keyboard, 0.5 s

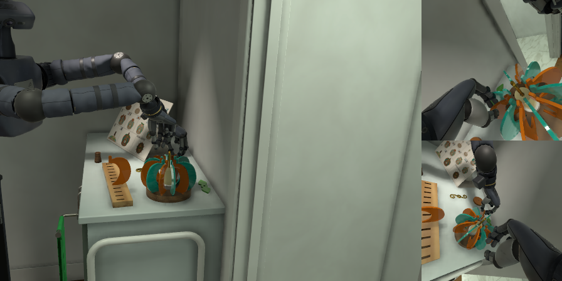R -156 410 1308, 0 100 0, 44 0 90, 12, tips 15 33 124, 24 61 126, 6 60 125, -10 41 66, -21 39 60. L -110 509 1503, 5 100 -1, -97 5 26, 8, tips 15 -35 124, 24 -57 125, 6 -57 125, -10 -42 56, -22 -42 51. Base. Camera 1592, 1 28 96, 100 -5 0

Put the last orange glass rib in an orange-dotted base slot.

L> a15 r36 s3 e4 z3 index 0 -1 0 middle 0 -3 0 ring 1 1 5 little 0 2 7
